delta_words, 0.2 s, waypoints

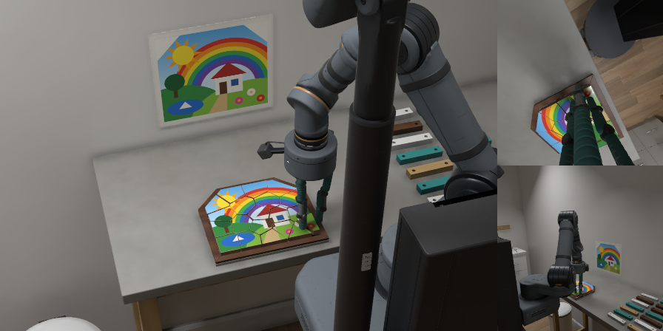R 96 1128 1176, 0 100 1, 49 1 -87, 29. Base. Camera 1947, -1 64 77, 100 2 0

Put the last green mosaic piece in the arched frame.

R down 3 tipaway 0 close 3 B500500500
